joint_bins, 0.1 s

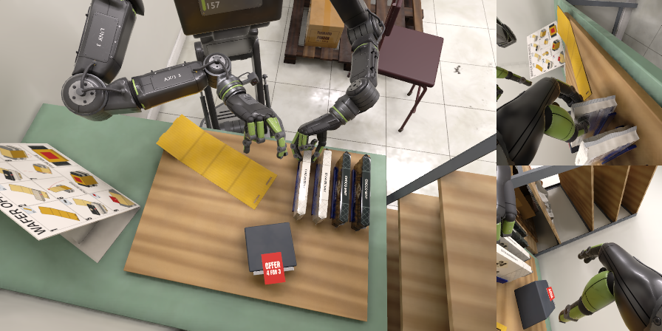R joints 71 30 -97 128 -17 -80 60, 478 2 229, 80 -4 -60, 49 63 61, 96, tips 15 -10 124, 24 103 125, 6 104 125, -10 40 66, -21 39 59. L joints 13 39 -21 109 81 -58 -108, 462 141 85, 70 -29 -65, 38 92 0, 20, tips 15 -30 124, 23 -65 125, 6 -65 125, -10 -40 66, -21 -39 60. Torso joints 452. Base. Camera 737 -72 797, -37 5 -93, 20 98 -2

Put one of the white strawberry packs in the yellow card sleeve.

129 133 131 119 126 156 139 255 128 128 128 128 128 128 128 128 128 128 128 128 128 128 128 128 128 128 128 128 128 128 7 128 124 126 128 130 127 128 130 127 128 128 128 128 128 128 128 128 128 128
